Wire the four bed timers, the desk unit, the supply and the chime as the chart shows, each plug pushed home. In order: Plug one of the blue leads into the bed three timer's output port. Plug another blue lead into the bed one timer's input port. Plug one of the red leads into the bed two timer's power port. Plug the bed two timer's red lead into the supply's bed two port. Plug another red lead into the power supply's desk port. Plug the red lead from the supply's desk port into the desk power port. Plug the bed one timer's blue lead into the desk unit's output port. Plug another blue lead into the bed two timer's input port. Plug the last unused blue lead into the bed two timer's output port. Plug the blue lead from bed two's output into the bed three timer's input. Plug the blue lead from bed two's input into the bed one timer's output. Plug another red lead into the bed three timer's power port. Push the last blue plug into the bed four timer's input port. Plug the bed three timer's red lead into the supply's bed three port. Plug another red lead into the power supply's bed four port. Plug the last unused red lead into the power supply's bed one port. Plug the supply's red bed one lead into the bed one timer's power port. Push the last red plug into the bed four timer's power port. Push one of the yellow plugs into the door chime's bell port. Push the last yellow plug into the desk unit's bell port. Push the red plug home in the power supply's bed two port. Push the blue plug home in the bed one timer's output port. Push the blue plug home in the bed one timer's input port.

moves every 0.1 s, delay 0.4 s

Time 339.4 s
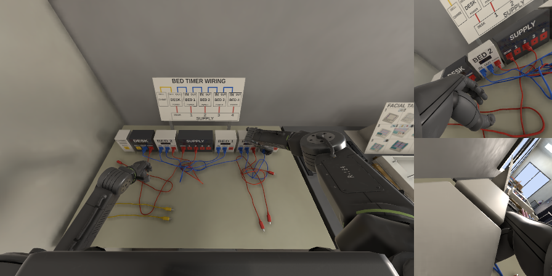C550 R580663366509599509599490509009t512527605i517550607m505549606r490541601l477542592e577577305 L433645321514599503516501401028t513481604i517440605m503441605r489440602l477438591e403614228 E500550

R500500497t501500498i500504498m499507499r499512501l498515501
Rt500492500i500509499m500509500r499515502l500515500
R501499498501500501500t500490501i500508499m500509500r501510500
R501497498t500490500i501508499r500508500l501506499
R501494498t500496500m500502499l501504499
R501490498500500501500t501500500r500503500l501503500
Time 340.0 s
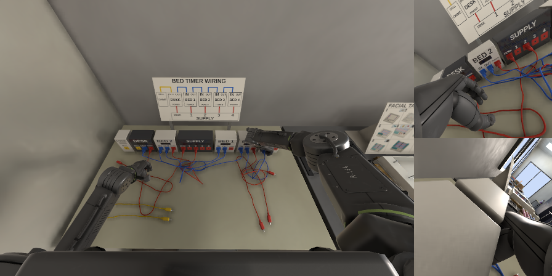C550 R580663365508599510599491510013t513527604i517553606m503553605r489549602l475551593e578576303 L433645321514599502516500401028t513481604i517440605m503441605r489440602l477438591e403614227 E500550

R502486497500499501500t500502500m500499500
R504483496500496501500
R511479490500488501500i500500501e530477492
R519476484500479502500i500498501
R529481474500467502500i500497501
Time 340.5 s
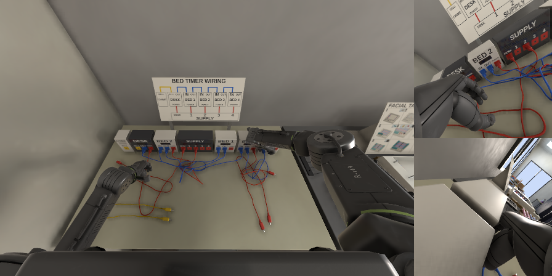C550 R580661364507599511599492510029t513518604i518562604m503559605r489559602l477561592e580575303 L433645321514599503516500401028t513481604i517440605m503441605r489440602l477438591e403614227 E500550

R535488466500457502500e569477450
R538495461500450502500e568485439
R538498459500447502500e564490428
R537499458500446501500e555491425
R536499458500446501500e545491426
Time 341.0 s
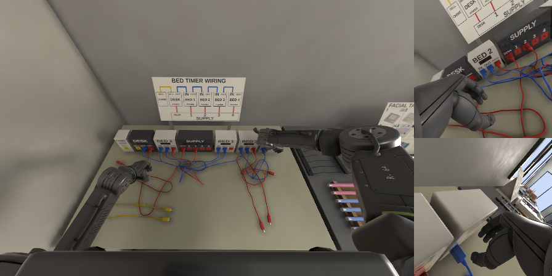C550 R587654359503599512594493534027t513520604i518560605m503559605r490560602l477561592e594566298 L433644321514599503516500401028t513481604i517440605m503441605r489440602l477438591e403614227 E500550

R535499458500445501500
R534498460500445501500
R530499462500448501500
R527498466501452501500
R524498467501453501500
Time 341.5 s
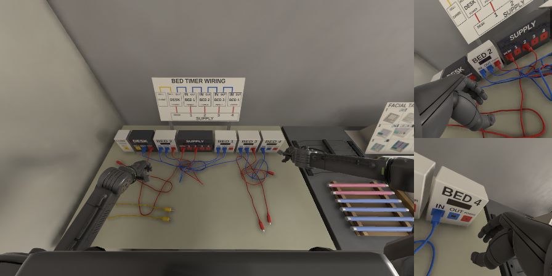C550 R600653344493599510549495587026t513520604i518559606m503559605r490560602l477561592e617561272 L432645321514599503516500401028t513481604i517440605m503441605r489440602l477438591e403614227 E500550

R524498465500451500500e502496493
R523499461498448500500e501505491
R523501457497446499500e500512494
R522501457497446499500e498515500
R520501458498446499500e496514506
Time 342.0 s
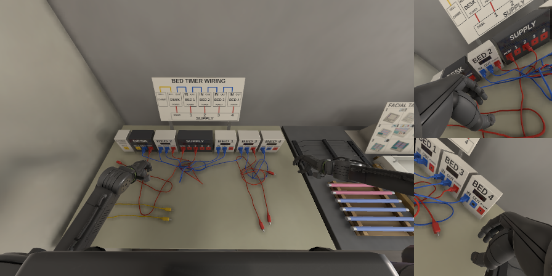C550 R610653331487599504483494598026t513520604i518559606m503559605r490560602l477561592e623555259 L432645321514599503516500401028t513481604i517440605m503441605r489440602l477438591e403614228 E500550

R517500459498446499500e495512513
R514500460498446499500e494510515
R511499461498445499500
R509499461499445499500
R507499461499445499500
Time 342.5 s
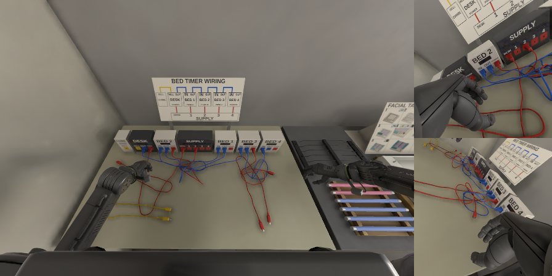C550 R618653315490599493422496562026t513520604i518559606m503559605r490560602l477561592e623559257 L432645321514599503516500401028t513481604i517440605m503441605r489440602l477438591e403614227 E500550

R505499461499445499500
R503500462499447499500
R501503464499449499500
R499506469500456499500
R498509477500467498500
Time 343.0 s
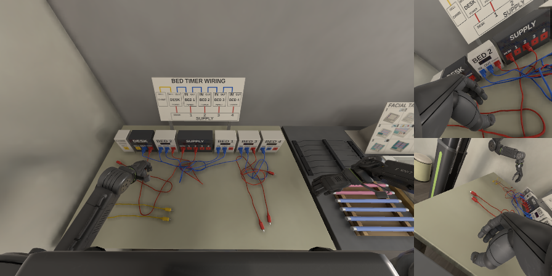C550 R623653299499599487400498494026t513520604i518559606m503559605r490560602l477561592e622561260 L432645321514599503516500401028t513481604i517440605m503441605r489440602l477438591e403614227 E500550

R498509485500478499500
hold
hold
hold
R499500499
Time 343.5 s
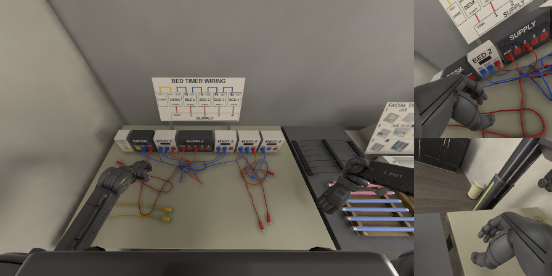C550 R623655286508599489421499438026t513520604i518559606m503559605r490560602l477561592e622560259 L432645321514599503516500401028t513481604i517440605m503441605r489440602l477438591e403614227 E500550

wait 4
R498499499
hold
hold
hold
R499499500 B500500501
B501501509
